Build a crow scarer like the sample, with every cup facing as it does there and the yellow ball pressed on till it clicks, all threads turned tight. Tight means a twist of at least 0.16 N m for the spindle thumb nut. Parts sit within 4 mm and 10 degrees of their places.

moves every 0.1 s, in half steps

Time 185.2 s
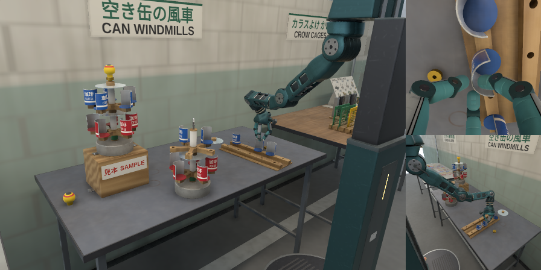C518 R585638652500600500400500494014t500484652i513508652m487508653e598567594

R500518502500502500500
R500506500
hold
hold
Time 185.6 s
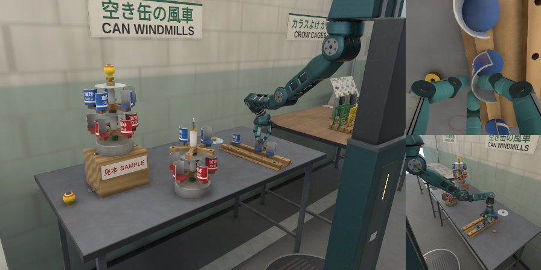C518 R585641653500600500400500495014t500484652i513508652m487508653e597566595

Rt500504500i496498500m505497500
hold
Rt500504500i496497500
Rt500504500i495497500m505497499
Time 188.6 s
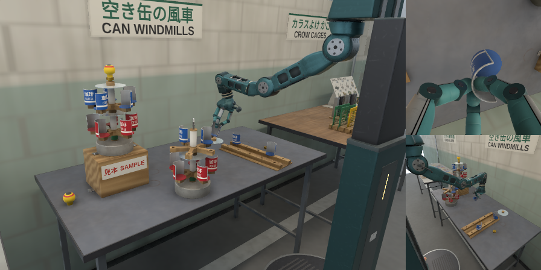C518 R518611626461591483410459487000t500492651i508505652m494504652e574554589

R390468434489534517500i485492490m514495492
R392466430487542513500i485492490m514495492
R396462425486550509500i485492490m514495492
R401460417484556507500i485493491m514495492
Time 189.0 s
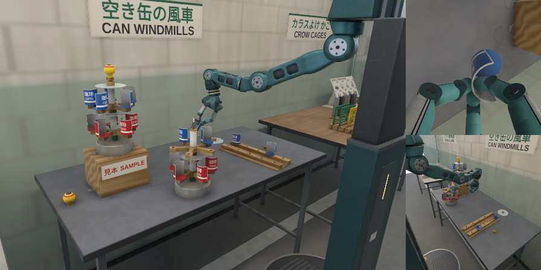C518 R495604610449586489414452519000t500492651i508505652m494504652e565547584

R407458411482564503500i485493491m514495492
R415456408480568499500i485493491m514495492
R423458406480572495500i485493491m514495492
R435462405480572493500i485493491m514495492
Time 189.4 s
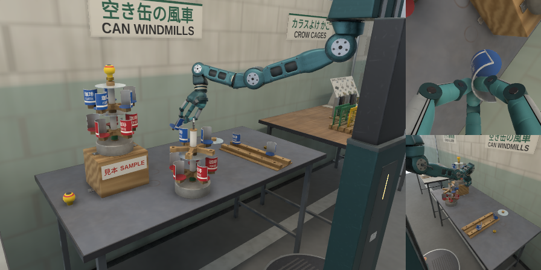C518 R477595591449586503435459564000t500492651i508505652m494504652e556542574

R443462403477572491500i485493491m514495492
R455466402477572489500i485493491m514495492
R465472400477572487500i485493491m514495492
R474482397477570487500i485493491m514495492
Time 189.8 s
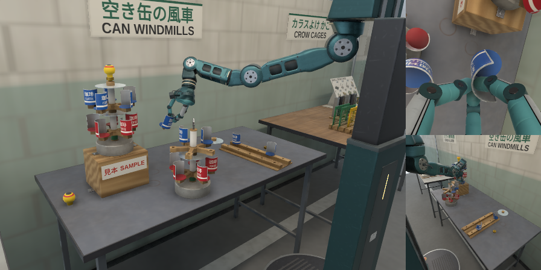C518 R468588570461591513475476594000t500492651i508505652m494504652e550538563

R482488397475570485500i485493491m514495492
R495494398475568481500i485493491m514495492
R505498400475568477500i485493491m514496492
R515502401475566475500i485493491m514496492
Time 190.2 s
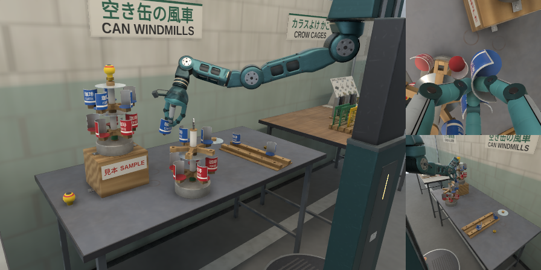C518 R468588548482598511522493597000t500492651i508505652m494504652e547538551

R521502407475564473500i485493491m514496492
R524500425479552477500i485493491m514496492
R519500449485536483500i485493491m514496492
R513502473491520490500i485493491m514496492
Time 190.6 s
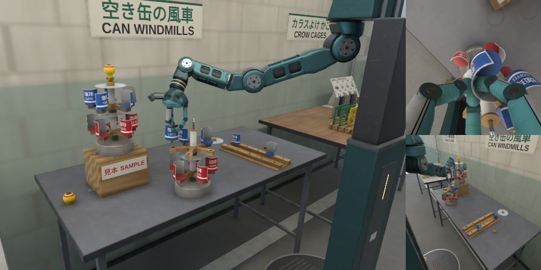C518 R473588533499600501552500585000t500492651i508505652m494504652e548540544

Ri485493491m514496492
R502502498498500498500i485493491m514496492
Ri485493491m514496492
R500498500500500500500i485493491m514496492
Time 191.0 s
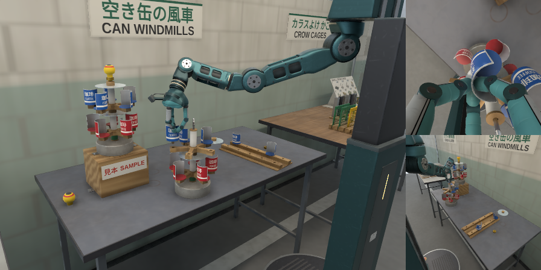C518 R473588532500600499553500585000t500492651i508505652m494504652e548540544

Ri485493491m514496492
Ri485493491m514496492
R502506500502498502500i485493491m514496492
R506518498508496504500i485493491m514496492
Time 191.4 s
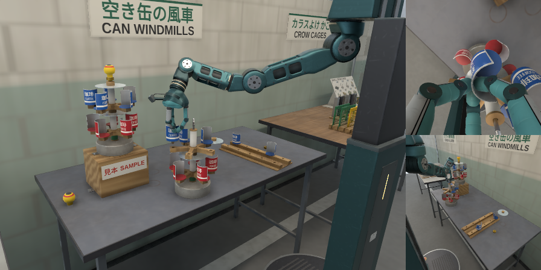C518 R473589532499600501553500585000t500492651i508505652m494504652e548541544

R506528498508498504500t501506497i484493491m514496492
R504528498i484493491m514496492
R502528500502500502500i484493491m514496492
R500526500i484493490m514496492
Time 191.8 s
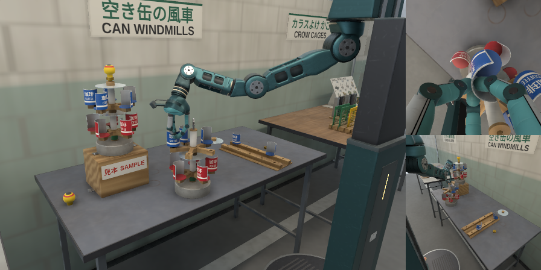C518 R474595532498600504552497585000t500492651i508505652m494504652e550545542

R500520500i484493490m514496492
R500510500i484492490m514496492
Ri484493491m514496492
Ri484493491m514496492
Ri484493490m514496492
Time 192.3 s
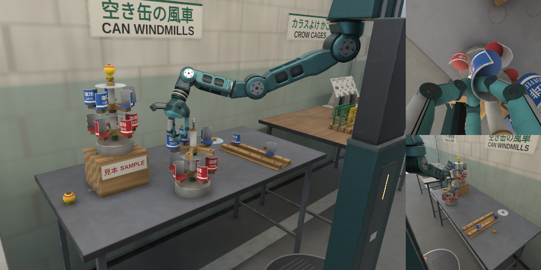C518 R474597532497600504552498585000t500492651i508505652m494504652e550546542

Rt500503498i492496495m507498496
Rt500499500i499500500m501500500
Ri501500500m499500500
Rt500498500i501501500m499501500
Rt500498500i501501500m498501500
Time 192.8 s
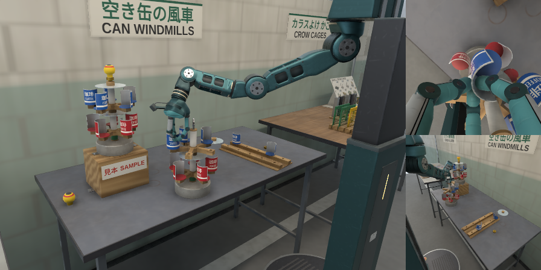C518 R474597532497600504552498585004t500490652i510506653m492504652e550546542

Rt500497500i502501499m497502500
Rt500495500i504502499m494503500
hold
Rt500497501
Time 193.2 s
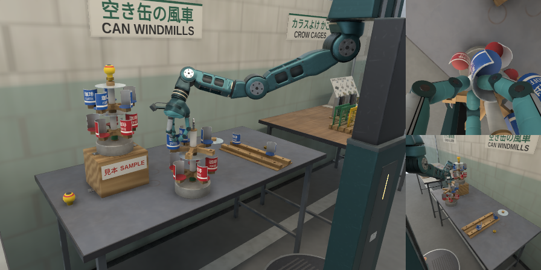C518 R474597532497600504552498585013t500485652i513508652m487507652e550546542

hold
hold
hold
R500476500
R500454502500502498500
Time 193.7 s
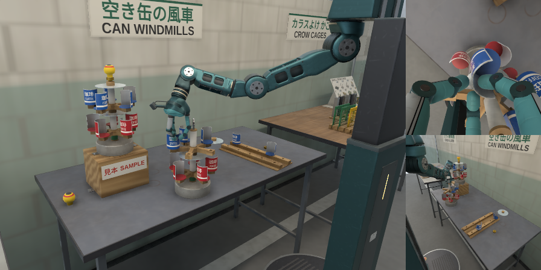C518 R474594532497600504552498585015t500485653i514508652m486508652e550546542

R499440512496510498500
R500442530494522496500
R503448564490540495500
R509462596484556493500
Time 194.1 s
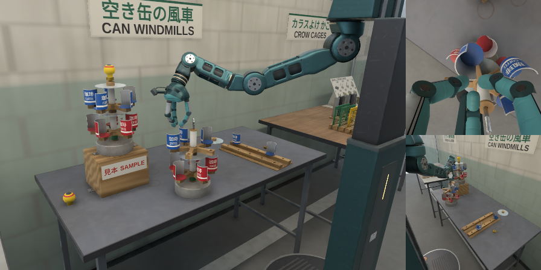C518 R474582541501600499569500572015t500485653i514508652m486508652e549543546

R520486619483558491500
R531506627485550491500
R539520626489542491500
R543530622494538492500
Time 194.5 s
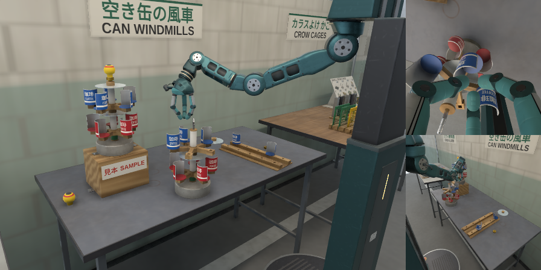C518 R481584567505599487590501543015t500485653i514508652m486508652e553546561

R546538616496534496500
R550544613498530498500
R552546611500528500500
R554550611502526500500
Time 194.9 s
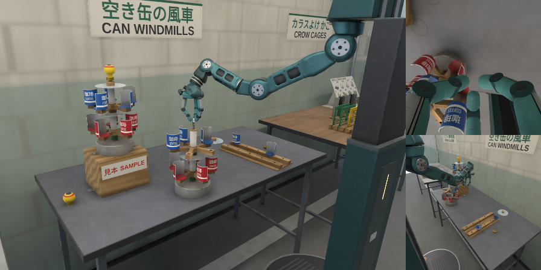C518 R492593591503599485598501522015t500485653i514508652m486508652e562553573

R556552609504526502500
R558554605506524504500
R560554603508524506500
R560554603510524507500
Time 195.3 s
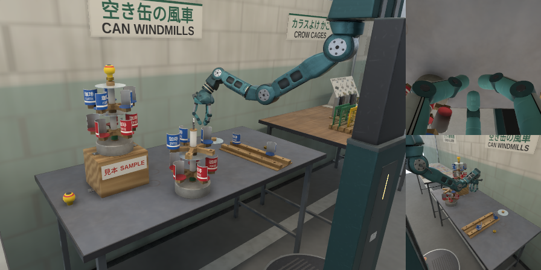C518 R504605614497599489600503504015t500485653i514508652m486508652e573560580

R561554601513524509500
R563554601515524509500
R565554599519526509500
R567552597521526511500
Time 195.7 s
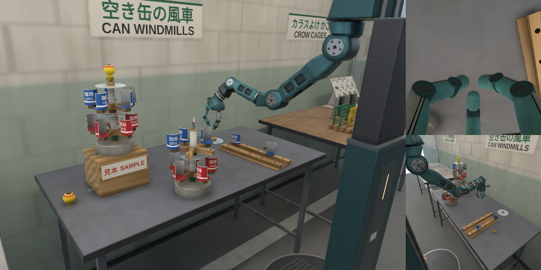C518 R517616635489599501598511486015t500485653i514508652m486508652e584567584

R571552596523526513500
R573550596525528513500
R575546592529532512500
R579544590531536514500
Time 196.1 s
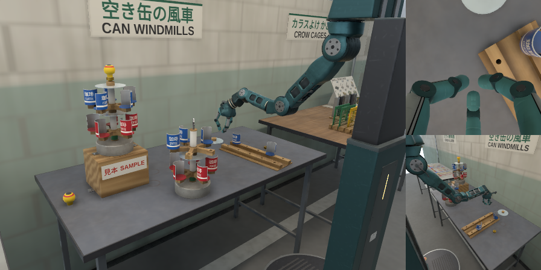C518 R533626656482596522592524469015t500485653i514508652m486508652e595574584

R583536584531540516500
R582528576531540518500
R561518553523532515500
R538516530513522511500
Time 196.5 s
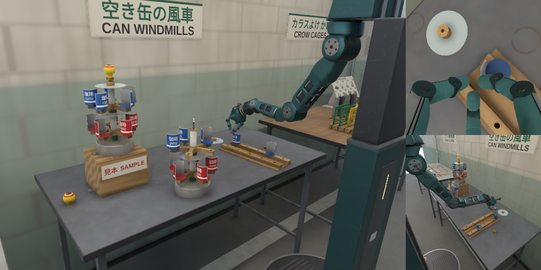C518 R547631671480588544578541453015t500485653i514508652m486508652e604580580

R517510513506512506500
hold
hold
hold
hold
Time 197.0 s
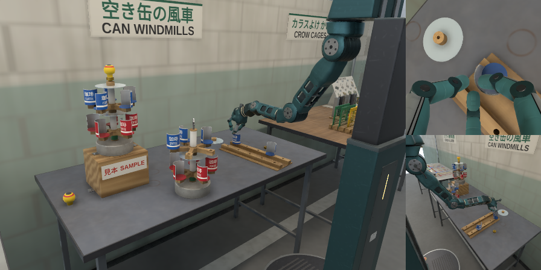C518 R549632672480587546575543451015t500485653i514508652m486508652e605580579

hold
R498498500
hold
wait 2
R498520500
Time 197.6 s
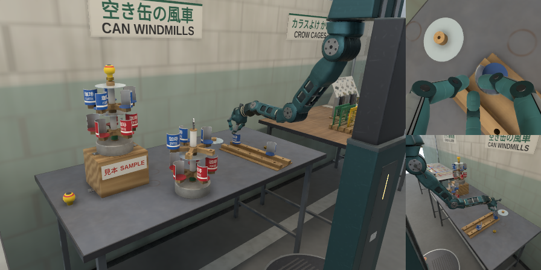C518 R549632672480587546575543451015t500485653i514508652m486508652e605580579

R496538502
R498544502
R500534500
R502520500
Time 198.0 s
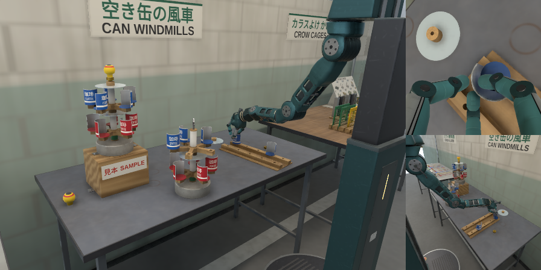C518 R548640672480587546575543451015t500485653i514508652m486508652e604579581

hold
hold
hold
Rt500505500i496498500m504498500
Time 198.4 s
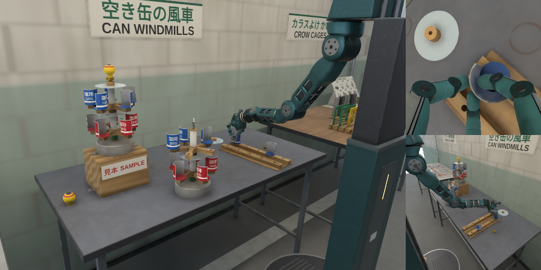C518 R548641672480587546575543451015t500485653i514508652m486508652e603578582

hold
Rt500505500m504498500
Rt500505500i496498500m504498500
Rt500505500i496498500m504498500
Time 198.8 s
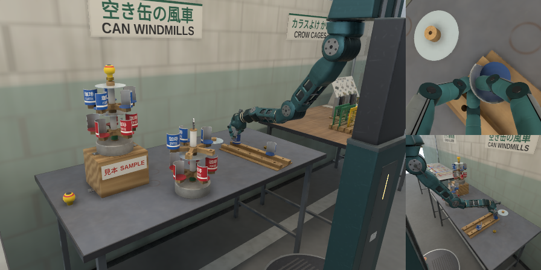C518 R548641672480587546575543451004t500491653i510506653m491505653e603578582

Rt500505500i496498500m504498500
Rt500500499i500500499m505497500
Rt500504498i496497498m504498498
Rt500508495i490494494m508495494
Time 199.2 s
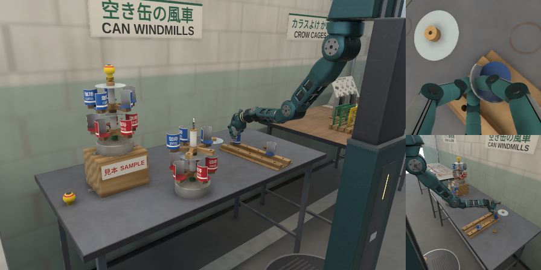C518 R548641672480587546575543451002t500492653i510506653m493504653e603578582

Rt500512493i485491491m513493490
Rt500512494
hold
hold
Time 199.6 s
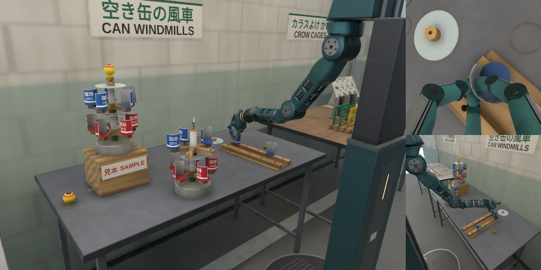C518 R548641672480587546575543451000t500493652i509505652m494504652e603578582

R498480500
R496458498498498500500
R487442485496492500500t500511494
R474436469492484500500
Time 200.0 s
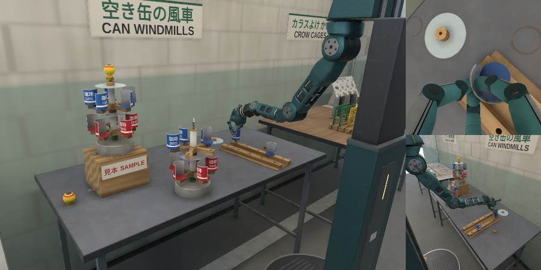C518 R546632670478587544577542453000t500493652i509505652m494504652e604580580

R457432444486472499500
R442428427482464497500
R435428413484458497500
R435430407486452497500
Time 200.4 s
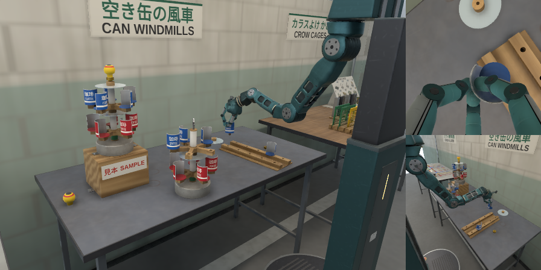C518 R534617654471592527588537471000t500493652i509505652m494504652e603580578

R437434403490450497500
R437434401494448498500
R439438399496444500500
R440438397500442502500
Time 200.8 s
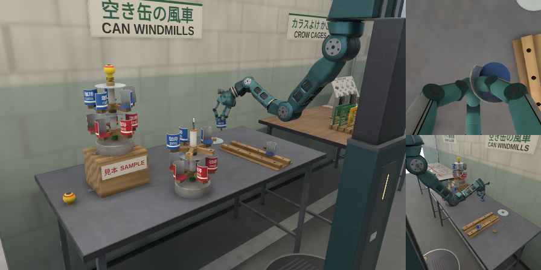C518 R522604632465593511594535505000t500493652i509505652m494504652e598579578

R440438395502442506500
R442440393504440508500
R444442393507438510500
R446442393509438514500
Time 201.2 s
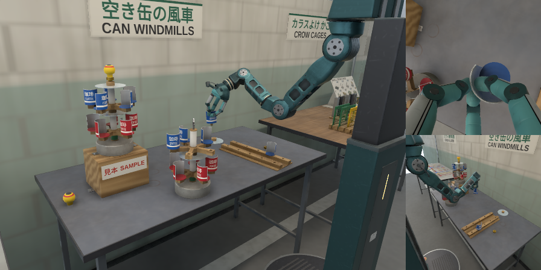C518 R510591609458591499581538545000t500493652i509505652m494504652e591576577

R448444389511440515500
R450444389513440519500
R454448386513440521500
R456450386513440523500
